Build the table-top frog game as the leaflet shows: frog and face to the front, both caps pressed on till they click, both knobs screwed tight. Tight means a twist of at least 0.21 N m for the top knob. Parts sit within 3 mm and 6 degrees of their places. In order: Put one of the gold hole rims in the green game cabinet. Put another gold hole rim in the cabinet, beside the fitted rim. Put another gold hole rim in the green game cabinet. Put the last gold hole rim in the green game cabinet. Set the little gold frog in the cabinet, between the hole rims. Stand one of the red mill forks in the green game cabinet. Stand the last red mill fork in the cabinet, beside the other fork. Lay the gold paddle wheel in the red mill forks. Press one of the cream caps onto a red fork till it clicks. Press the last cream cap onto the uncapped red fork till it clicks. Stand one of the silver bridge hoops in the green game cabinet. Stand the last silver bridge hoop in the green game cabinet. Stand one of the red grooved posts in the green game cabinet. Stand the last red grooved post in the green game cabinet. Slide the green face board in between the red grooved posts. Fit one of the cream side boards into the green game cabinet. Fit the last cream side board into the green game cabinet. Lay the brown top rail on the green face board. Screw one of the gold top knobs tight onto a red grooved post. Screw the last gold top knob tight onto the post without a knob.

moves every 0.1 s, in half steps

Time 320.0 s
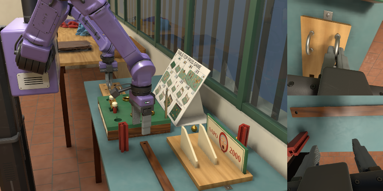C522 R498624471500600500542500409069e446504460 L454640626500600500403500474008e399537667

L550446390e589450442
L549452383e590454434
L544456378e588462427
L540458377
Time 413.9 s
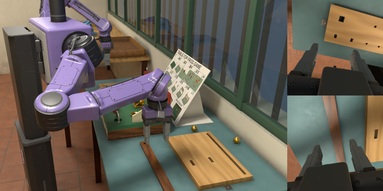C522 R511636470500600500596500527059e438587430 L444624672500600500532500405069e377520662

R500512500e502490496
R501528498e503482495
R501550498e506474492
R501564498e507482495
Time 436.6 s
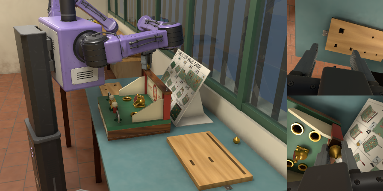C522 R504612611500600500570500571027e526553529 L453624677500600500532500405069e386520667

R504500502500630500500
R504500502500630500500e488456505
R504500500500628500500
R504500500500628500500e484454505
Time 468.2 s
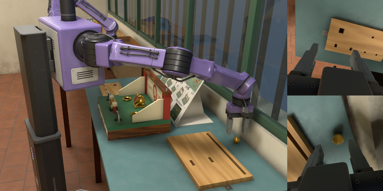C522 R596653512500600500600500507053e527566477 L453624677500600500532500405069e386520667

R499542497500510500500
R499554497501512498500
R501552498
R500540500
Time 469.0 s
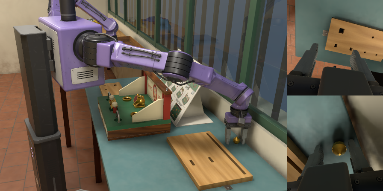C522 R596663512501600499600499500051e528570481 L453624677500600500532500405069e386520667

R500500500500500500460
R500500500500500500464
hold
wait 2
R497486501502496501500
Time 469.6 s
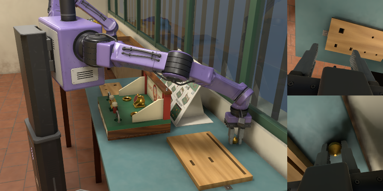C522 R596663512501600499600499500026e528570481 L453624677500600500532500405069e386520667

R489470503500490500500
R476454508500478500500
R461448514500466500500e484476453
R454448514500458500500
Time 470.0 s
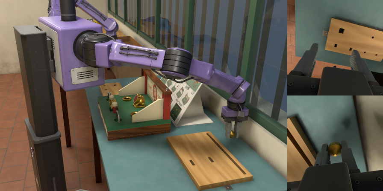C522 R591655514501600500599499515026e526566475 L453624677500600500532500405069e386520667

R451450515499454502500
R451452515499454502500
R451454517501454503500
R451454517500454500500
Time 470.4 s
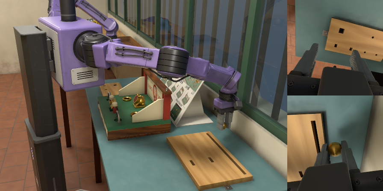C522 R583647516501600500590499543026e522563467 L453624677500600500532500405069e386520667

R451456517499454502500
R451456517499454502500
R451456515499454502500
R451456515500454500500
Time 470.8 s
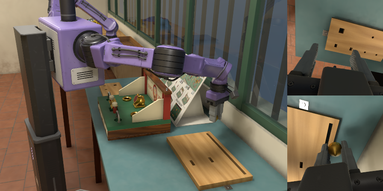C522 R574639519501600500574499567026e518560461 L453624677500600500532500405069e386520667

R451456515499456502500
R451458515499456502500
R452456518499454502500
R451458517499454502500
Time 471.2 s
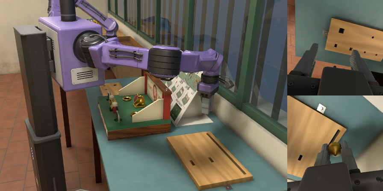C522 R565631522501600500553500585026e515559457 L453624677500600500532500405069e386520667

R451458517501454503500
R451458515501456503500
R451458515500454500500
R451456515500454500500
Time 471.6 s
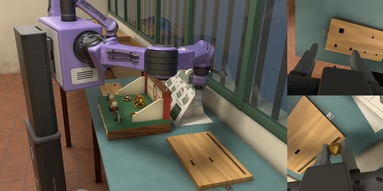C522 R556623525501600500527500596026e513559454 L453624677500600500532500405069e386520667

R451458515500454500500
R453458516499456502500
R451460515499456502500
R451460517499456502500
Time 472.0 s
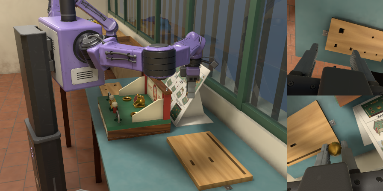C522 R547616528501600500498500600026e511558452 L453624677500600500532500405069e386520667

R451462517499454502500
R453464516500454500500
R453466516500454500500
R451468515500456500500e500500500
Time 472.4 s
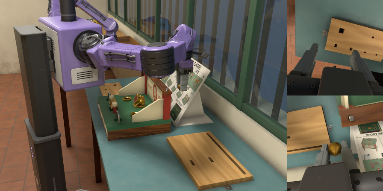C522 R539609531501600500470500595026e510557452 L453624677500600500532500405069e386520667

R451470515499456502500e503498504
R451474515499456502500e504500505
R453478516499456502500e504494505
R451486515499456502500
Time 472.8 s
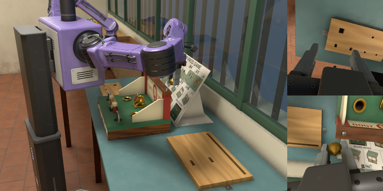C522 R530605534501600500445500583026e511556452 L453624677500600500532500405069e386520667

R454498514500456500500
R464514513500466500500
R476526508500478500500
R489524503
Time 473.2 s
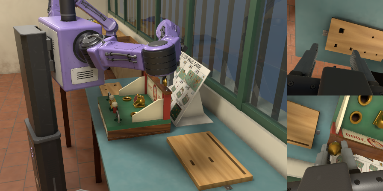C522 R524607536501600500429501571026e511556453 L453624677500600500532500405069e386520667

R496512500500496500500
hold
hold
hold
R502500501
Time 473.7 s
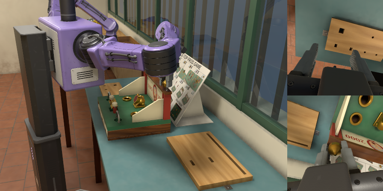C522 R523608536501600500429501570026e511556453 L453624677500600500532500405069e386520667

R505502503
R506504505
R508504506
R508504506
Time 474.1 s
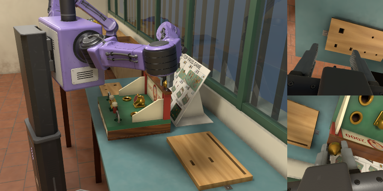C522 R524609537501600500429501570026e512556454 L453624677500600500532500405069e386520667

R506506505502500501500
R504508505
R502510501
R500512500
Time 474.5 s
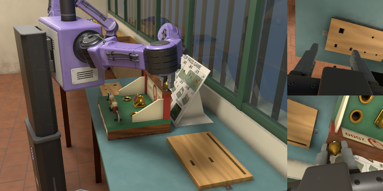C522 R525610537500600500429500570026e513556454 L453624677500600500532500405069e386520667

R500512500
R500516500
R502500501500500500500
hold
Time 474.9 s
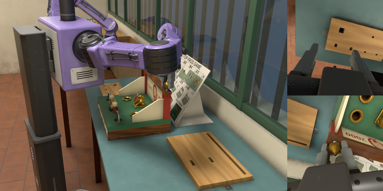C522 R525610537501600500429500570026e513556454 L453624677500600500532500405069e386520667

R500500500
hold
hold
hold
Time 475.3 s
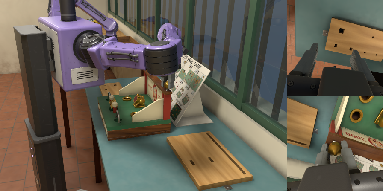C522 R526610538501600500429500570026e513556454 L453624677500600500532500405069e386520667

hold
R499492497
R497486496
R493486492
R489490490499500502500
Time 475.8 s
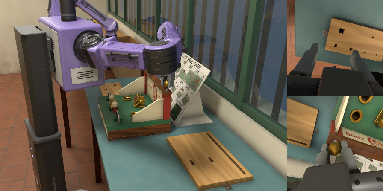C522 R525608537501600501429500570026e512556454 L453624677500600500532500405069e386520667

R491496491
hold
hold
hold
R501500503
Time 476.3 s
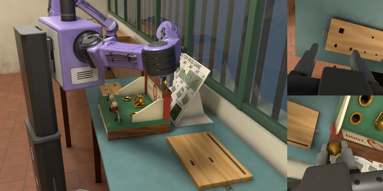C522 R524608536500600500429500570026e511556453 L453624677500600500532500405069e386520667

R503502504
R506504505
R508506506
R506508505
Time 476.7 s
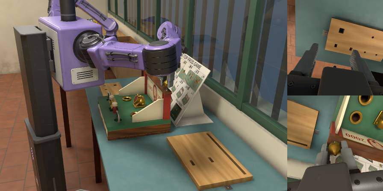C522 R525609537500600500429500570026e512556454 L453624677500600500532500405069e386520667

R504510505
R501510503
R499510502
R500510500
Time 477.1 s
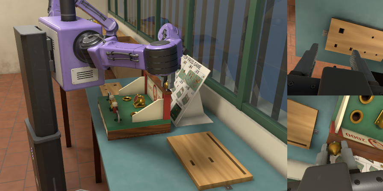C522 R525611537500600500429500570026e513556454 L453624677500600500532500405069e386520667

R500512500
R500510500
hold
hold
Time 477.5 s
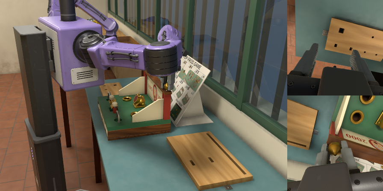C522 R525612537500600500429500570026e513557454 L453624677500600500532500405069e386520667

hold
R502500501
hold
hold
hold
R500500500
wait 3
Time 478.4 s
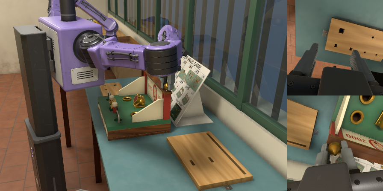C522 R525612537500600500429500570026e512557454 L453624677500600500532500405069e386520667

R500500500500500500508
hold
R500502500500510500500
R500502500500550500500
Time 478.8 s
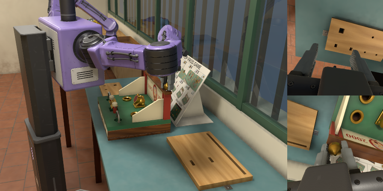C522 R525612537500600500431500573027e512557454 L453624677500600500532500405069e386520667

R501502498500592500500
R501502498500620500500
R501502498500628500500
R501502498500630500500
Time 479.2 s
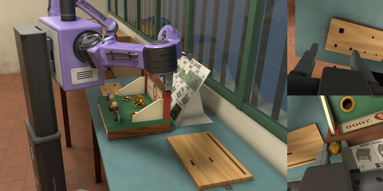C522 R526612537500600500496500600027e512556454 L453624677500600500532500405069e386520667

R499502497500630500500
R499502497500632500500
R499502497500630500500e497502496
R498502499500630500500
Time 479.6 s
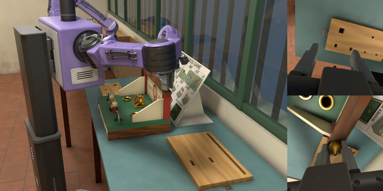C522 R525612536500600500571500571027e511555453 L453624677500600500532500405069e386520667

R496502498500630500500
R496502498500630500500
R496502500500630500500
R497500501500630500500
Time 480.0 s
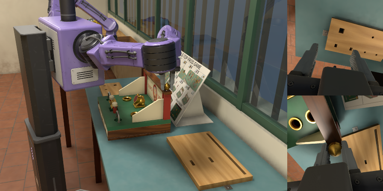C522 R525612536500600500600500497027e511554453 L453624677500600500532500405069e386520667

R496500503500630500500
R496500503500630500500e502498501
R496500503500628500500
R498500504502628501500
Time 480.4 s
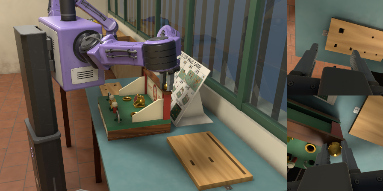C522 R524612536500600500567500425027e511553453 L453624677500600500532500405069e386520667

R498500504502630501500
R498500504500630500500
R500500504500630500500
R500500504500630500500
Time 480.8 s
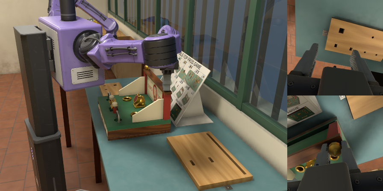C522 R524612537500600500491500400027e511551454 L453624677500600500532500405069e386520667

R500500504501630498500e501494503
R503500504501630498500
R502500505500622500500
R499500506502594501500e493444514
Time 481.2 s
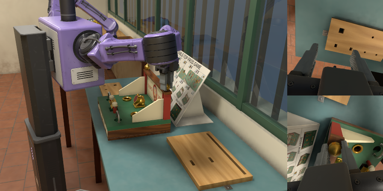C522 R524612537500600499423500436027e512549455 L453624677500600500532500405069e386520667

R500500504502566501500e480398526
R499500502500548500500e467368537
R500500500500544500500e460368551
R500498500498544499500e458376559
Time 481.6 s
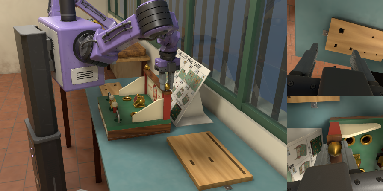C522 R524612538500600500407500463027e507529460 L453624677500600500532500405069e386520667

R501498498500534500500e454390562
R501498498498482499500
R499498497498422499515
R499498497498380499511e517542471
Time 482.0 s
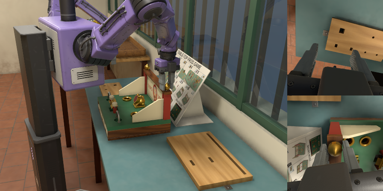C522 R524612538500600500415500447042e502517467 L453624678500600500532500405069e386520667

R497498496500368500500
R498500495500368500500e521562464
R497500496500368500500
R499500497500368500500e518560473
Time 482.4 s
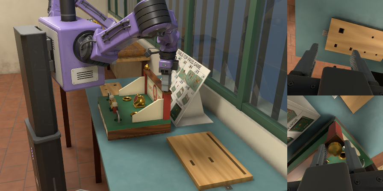C522 R524612537500600500482500402038e506528460 L453624677500600500532500405069e386520667

R499500497500368500500
R502500496500368500500e514552482
R502500496500366500500
R502500496500366500500
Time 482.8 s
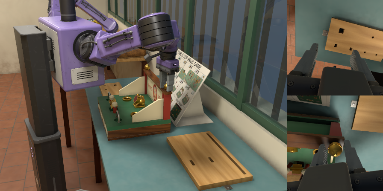C522 R524612536500600500561500421038e508537456 L453624677500600500532500405069e386520667

R501500498500368500500e507536490
R503500499500368500500
R503502499498368499500
R504500500501368498500
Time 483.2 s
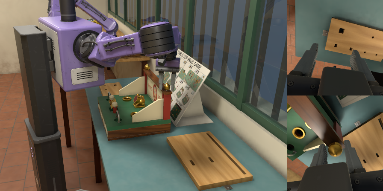C522 R525612536500600500600500492038e509543455 L453624677500600500532500405069e385520667

R503500499501368498500
R502500501500368500500e506524497
R502500501500366500500
R504500502500368500500
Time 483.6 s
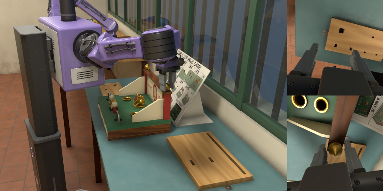C522 R525612536500600500572500569038e510546454 L453624677500600500532500405069e386520667

R504500502500368500500
R503500504500368500500
R500500504500366500500
R500500504501366498500
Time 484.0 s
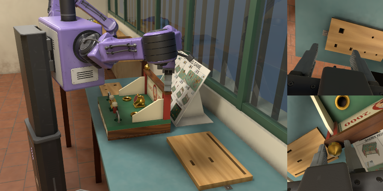C522 R526612537500600500498500600038e511548455 L453624677500600500532500405069e386520667

R498500504501368498500
R499500502500368500500
R499500502500382500500e504512502
R500500500500460500500
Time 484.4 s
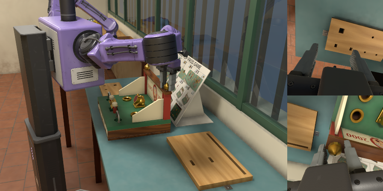C522 R525612537500600500428500570038e512549455 L453624677500600500532500405069e386520667

R500500500500548500486
R501498498500612500500
R501500498500630500500
R499500497500634500500e496494495
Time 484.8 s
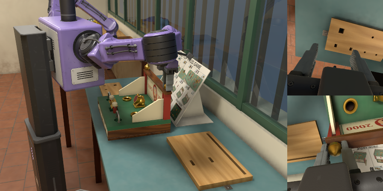C522 R526612537500600500483500599027e511548455 L453624677500600500532500405069e386520667

R499500497500634500500
R499500497500634500500
R496500498500632500500
R496498498500632500500e496492498
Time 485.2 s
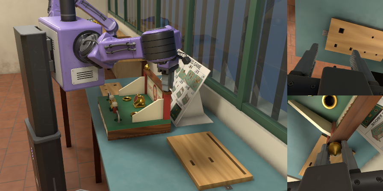C522 R525612536500600500562500578027e511546454 L453624677500600500532500405069e386520667

R496498498500632500500
R496498500500634500500
R496498500500634500500
R496498503500634500500e496480503
